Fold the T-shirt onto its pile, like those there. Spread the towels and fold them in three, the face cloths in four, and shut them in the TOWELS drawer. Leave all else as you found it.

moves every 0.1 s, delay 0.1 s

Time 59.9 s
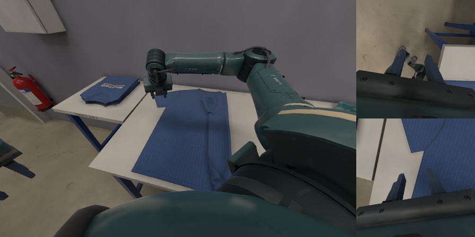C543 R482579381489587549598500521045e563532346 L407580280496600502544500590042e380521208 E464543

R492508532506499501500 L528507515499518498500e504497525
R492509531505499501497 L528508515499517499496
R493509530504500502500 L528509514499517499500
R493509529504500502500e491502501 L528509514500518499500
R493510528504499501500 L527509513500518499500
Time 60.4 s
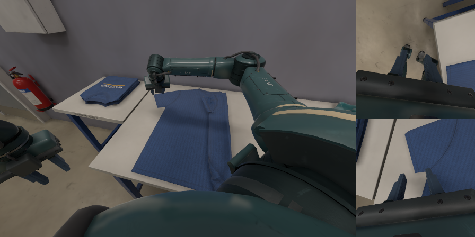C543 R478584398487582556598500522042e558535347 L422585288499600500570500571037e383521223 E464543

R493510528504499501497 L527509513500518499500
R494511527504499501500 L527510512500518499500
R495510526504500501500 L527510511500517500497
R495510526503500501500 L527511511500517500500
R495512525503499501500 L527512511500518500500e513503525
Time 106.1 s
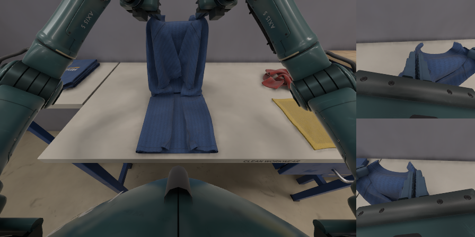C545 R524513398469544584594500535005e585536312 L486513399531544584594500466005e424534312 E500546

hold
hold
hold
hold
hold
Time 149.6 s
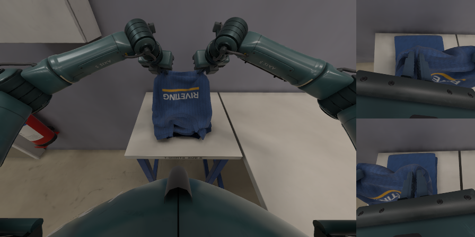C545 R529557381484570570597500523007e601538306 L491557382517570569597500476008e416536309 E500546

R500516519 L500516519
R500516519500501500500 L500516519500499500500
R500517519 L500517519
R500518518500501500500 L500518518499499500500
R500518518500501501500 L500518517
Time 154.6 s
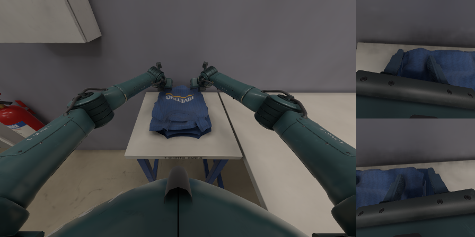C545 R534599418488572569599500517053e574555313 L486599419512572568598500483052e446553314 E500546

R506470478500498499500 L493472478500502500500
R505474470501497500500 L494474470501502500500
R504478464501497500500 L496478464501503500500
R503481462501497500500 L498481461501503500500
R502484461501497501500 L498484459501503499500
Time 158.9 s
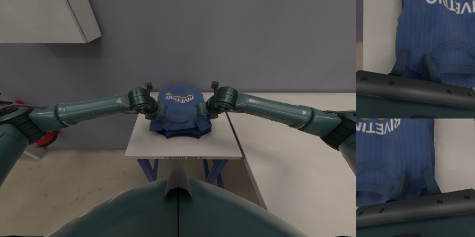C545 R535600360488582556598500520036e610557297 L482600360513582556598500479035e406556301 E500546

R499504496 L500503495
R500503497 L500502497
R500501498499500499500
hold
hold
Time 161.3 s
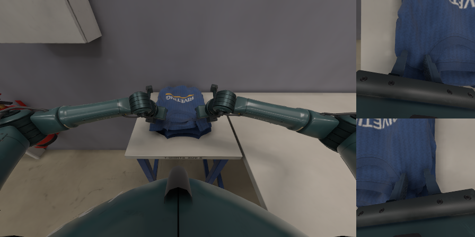C545 R535603359489582556598500520036e610558297 L482603358512582556598500479035e405557301 E500546

R499501500
R499501500500500500490 L501502500500500500490
R499501500500500500495
R499501500500500500497 L501502500500500500497
hold
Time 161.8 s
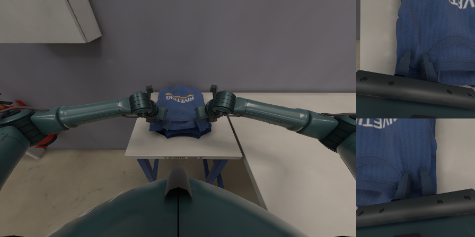C545 R535603359488582556598500520024e610558297 L483603358513582556598500479023e406557301 E500546

R499501501500500500494 L501502500499500501493
R499502501
R499502500500500500495 L501502500500500500496
hold
R498502500499500500497 L501502500500500500497
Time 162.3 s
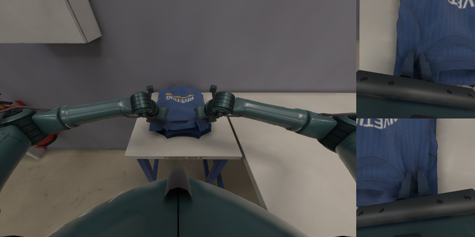C545 R534603359488582556598500520010e609558297 L483603358512582556598500479010e406557301 E500546

hold
R499501500 L501503500
R499501500500500500500
R498502500 L501502500
hold
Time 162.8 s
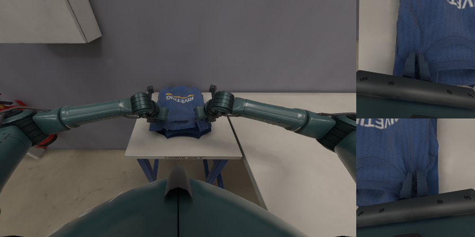C545 R534603359488582556598500520008e609558298 L483603358512582556598500479006e406558301 E500546

L502502500499501500500
hold
L501502500
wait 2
R499499500 L501500500500500500500
R499496500500500500500 L501497500
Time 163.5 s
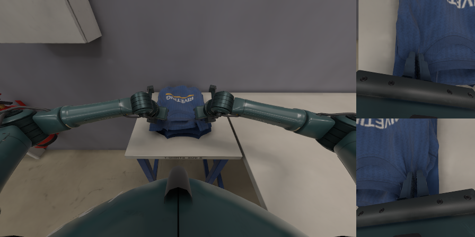C545 R533603359489582556598500520008e609559298 L484603358513582556598500478006e406557301 E500546

R500492500501500500500 L501492500501500500500
R500489500502500501500 L501488500502500500500
R500486500502500501500 L500486500502500500500
R500485500502500500500 L500486500502500500500
R500485500 L500486500
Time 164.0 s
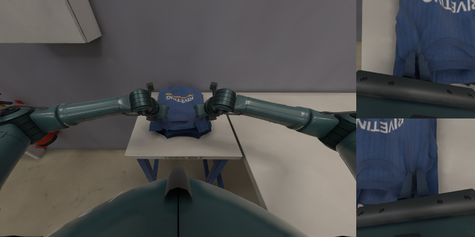C545 R533599359488581558598500520007e609557298 L484598358512581557598500479005e406556301 E500546

R500487500501500500500 L500487500502500499500
R500490500 L500490501
R500494500501500500500 L500493501501500500500
R500497501
hold
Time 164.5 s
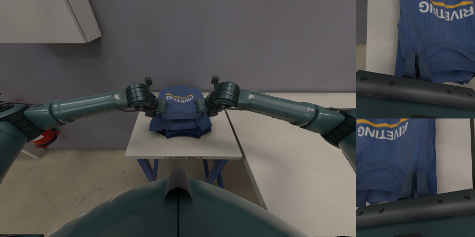C545 R533593359488579560598500520007e609555298 L484592358513579560598500479005e406554301 E500546

R500499500
hold
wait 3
R500497500 L500496500
R501493500501500501500 L500492500501500500500
R501488500502499501500 L500488500
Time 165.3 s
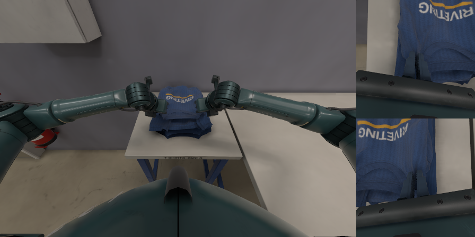C545 R533592359488579560598500520007e609555298 L484592358513579560598500479005e406553302 E500546

R501485500 L500485501502500499500
R501482500502500500500 L500482502
R501480501 L500480501502499500500
R501479501503500501500 L501479501503499500500
R501480500503500501500 L501480501503500499500
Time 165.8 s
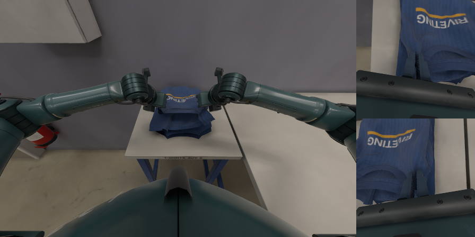C545 R534583359487577562598500520007e611551298 L484583358513577562598500479005e405550302 E500546

R502483498503500501500 L500483499502501499500
R502488496 L500488496502501500500e496492499
R501498491501499500500 L500499491
R500508487501498500500 L500509487501501500500
R500515486e506503494 L500515486
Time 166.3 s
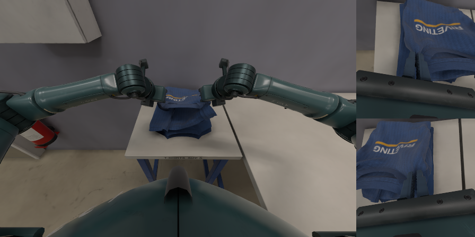C545 R534576357485574565598500521007e612549297 L484576356514574565598500478005e404547302 E500546

R500516487 L500515487499501500500
R500516489498500500500 L500517489498500500500
R500518490497500499500 L500518490497500500500
R500520491496500499500 L500520491496500501500
R499520492496500499500 L500519493497500501500
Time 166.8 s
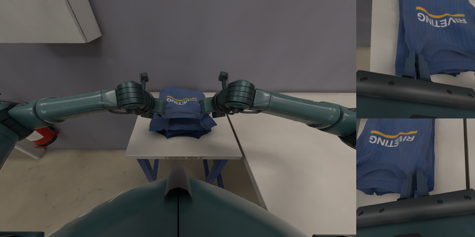C545 R534585351485575564597500522007e614552294 L484585350515576563597500477005e403551300 E500546

R500521494497500499500 L500521494497500501500
R500520496497501499500 L500520495497499501500
R500518497497501500500 L500519496497499501500
R500516498497501500500 L500517497497499500500
R500513498 L500513499
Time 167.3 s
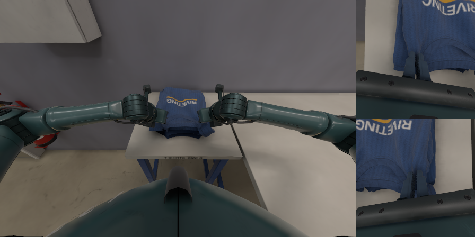C545 R534596348487579559598500521007e614557294 L484596347513580559598500478005e404556299 E500546

R499509499499500499500 L500509500499500500500e501501500
R500505500 L500505500e501498501
hold
hold
R500500500
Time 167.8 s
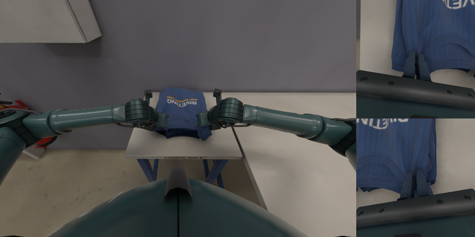C545 R534600347488581558598500521007e613558294 L484600347513581558598500478005e404557299 E500546

hold
R500500500500500500497
hold
R501501500500501500506 L499501500500499500507
hold
R502502500500500500513 L498502500500500501515
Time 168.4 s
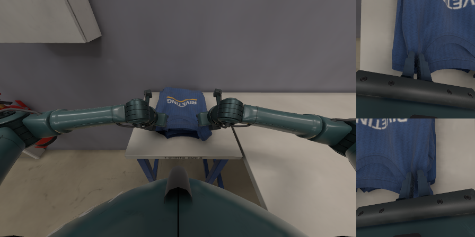C545 R534600347488581558598500520012e613558294 L484600347513581558598500479012e404557299 E500546

R502502500 L498502500
R502502500499500500511 L497502500500500500511
R502502500
R502501500500500500504 L498501500500500500504
L499501500
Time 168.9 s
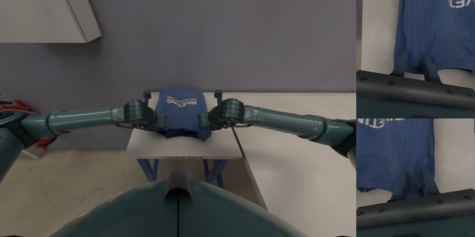C545 R536601347488581557598500520036e614558293 L483601347512581558598500479036e403557299 E500546

R501501499 L499501500
L499501500
hold
hold
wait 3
R501492500501501501503 L499492499500500500503
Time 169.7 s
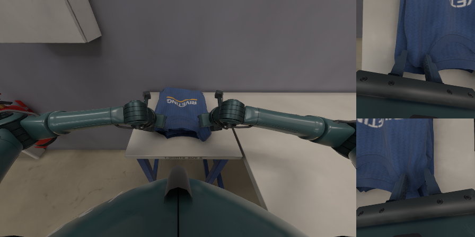C545 R536601347488581558598500520036e614559293 L482601347512581558598500479036e402557298 E500546

R502484499502501501504 L498483499501500500504
R505474497503500500500 L494473498503500499500
R509469494504498500500e512484493 L490468495504502499500
R517466492505495501500e524479481 L482466494505505499500
R524467490506491502500 L475467492506509498500
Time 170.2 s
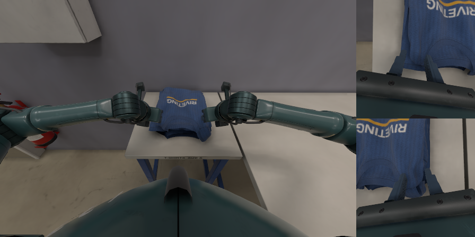C545 R539590345486578562598500522040e617554291 L479589345514578561597500477040e399553297 E500546

R526473490506489502500 L472473492506511498500
R526479491505488502500 L473479492505512498500
R521486493504490501500 L478487494504510498500
R516492495503493501500 L484492496503507499500
R508497498 L492497498
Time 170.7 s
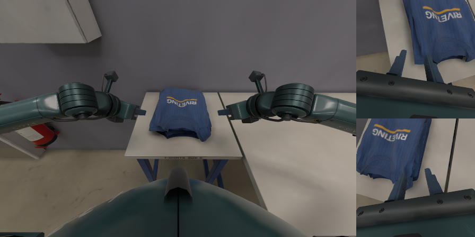C545 R552578341472571565592500539040e632546271 L466578341529571564591500459040e382546278 E500546

R503500500500499500500 L498499500500501500500
hold
hold
B499499500
B495496500
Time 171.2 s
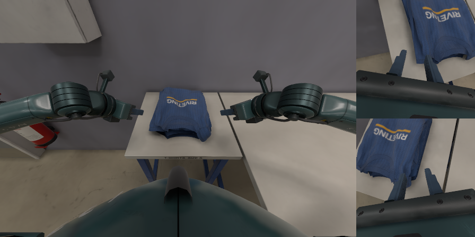C545 R553577340471571564591500541040e634545268 L465577341530571564591500458040e380545275 E500546

B487491500
B478485499
B469479499
B462473499
B455469499
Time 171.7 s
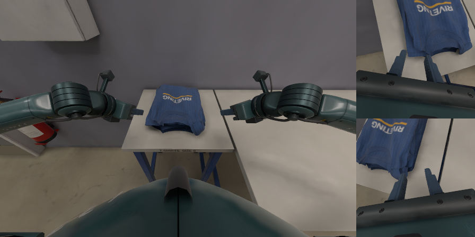C545 R553577340471571564591500541040e633545269 L465577341530571564591500458040e379545277 E500546

B452467499
B450465498
B450465498
L500500500 B452466499
B454468499
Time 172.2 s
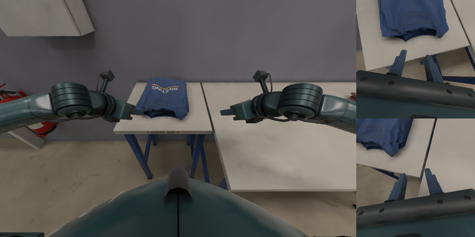C545 R553577340471571564591500541040e632545270 L465577341530571564591500458040e378545278 E500546

B460472499
B466477499
B474482499
B483488499
B493494500
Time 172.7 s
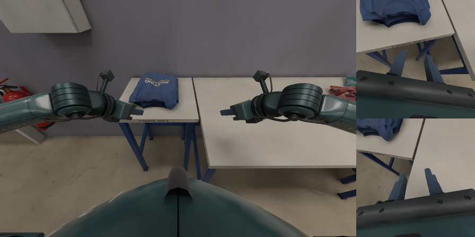C545 R553577340471571565591500541040e633545269 L464577341530571564591500458040e379545276 E500546

B499498500
B501496500
B500492500
B499487500
B499482500
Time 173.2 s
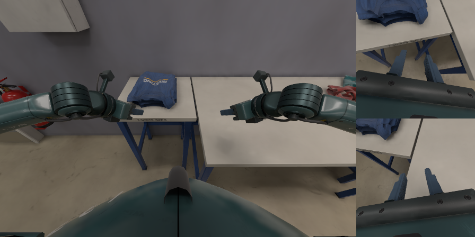C545 R553577340471571564591500541040e634545268 L464577341530571564591500458040e379545275 E500546

B500478500
B500475501
B500473501
B500470500
B500468500
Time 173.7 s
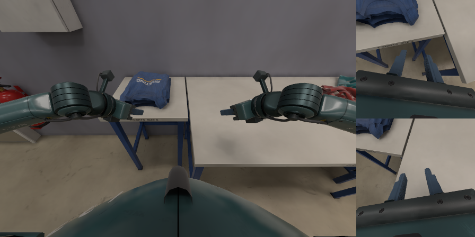C545 R553577340471571564591500541040e633545268 L464577341530571564591500458040e378545275 E500546

B500466500
B500464500
B500463500
B500462501
B500461501
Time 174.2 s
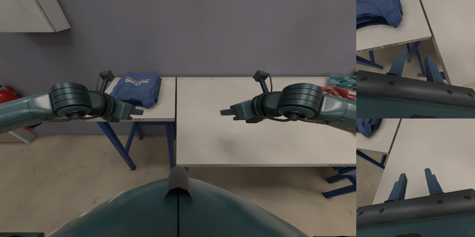C545 R553577340471571564591500541040e632545268 L464577341530571564591500458040e378545275 E500546

B500461500
B500462500
B500463500
B500464500
B500465500
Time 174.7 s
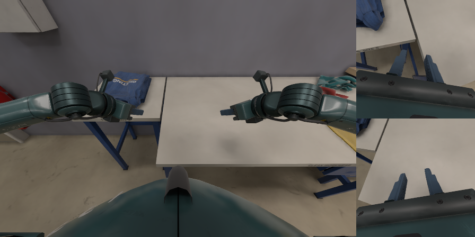C545 R553577340471571564591500541040e632545268 L464577341530571564591500458040e378545275 E500546

B500468501
B500471501
B500474500
B500477500
B500480500
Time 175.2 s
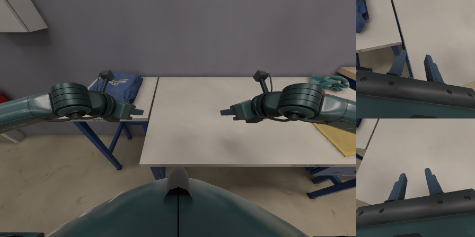C545 R553577340471571564591500541040e633545268 L464577341530571564591500458040e378545275 E500546

B500484500
B500488500
B500492500
B500496500
hold
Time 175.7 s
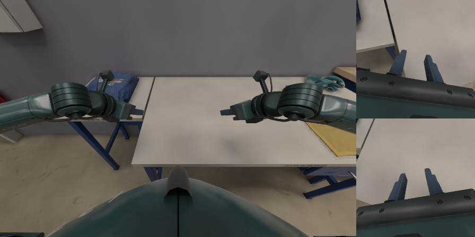C545 R553577340471571564591500541040e634545268 L464577341530571564591500458040e379545275 E500546

B500498500
B500496500
B501494500
B501493500
B501491500
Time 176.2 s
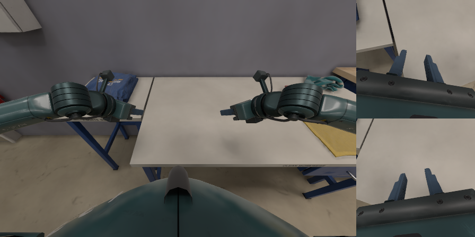C545 R553577340471571564591500541040e634545268 L464577341530571564591500458040e379545275 E500546

B501489500
B501487500
B502485500
B502483501
B502482501
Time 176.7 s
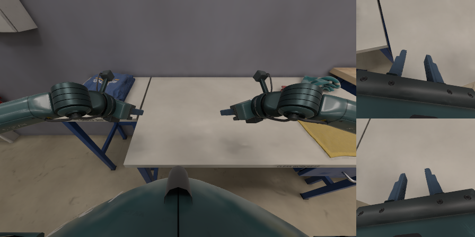C545 R553577340471571564591500541040e633545267 L464577341530571564591500458040e379545275 E500546

B502481500
B502479500
B502478500
B502476500
B503475500
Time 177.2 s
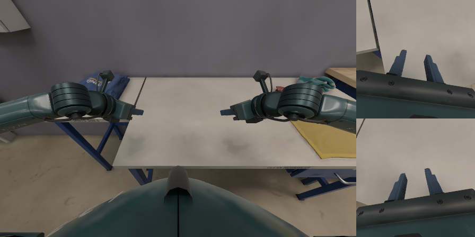C545 R553577340471571564591500541040e633545267 L464577341530571564591500458040e379545275 E500546

B503473500
B503471500
B503470500
B503469500
B503469500
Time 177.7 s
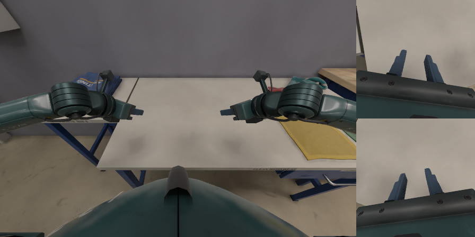C545 R553577340471571564591500541040e632545267 L464577341530571564591500458040e378545275 E500546

B504467501
B504465501
B504464500
B503464500
B504463500
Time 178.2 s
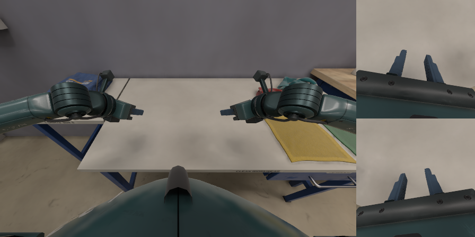C545 R553577340471571564591500541040e632545267 L464577341530571564591500458040e378545275 E500546

B504462500
B504462500
B504461500
B504460500
B504460501
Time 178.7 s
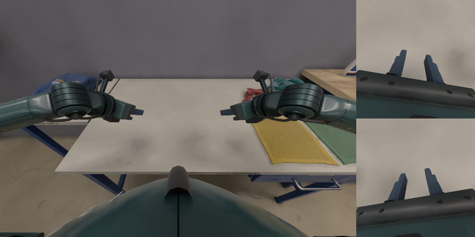C545 R553577340471571564591500541040e632545267 L464577341530571564591500458040e378545275 E500546

B504459501
B504459500
B505459500
B505458500
B504458500
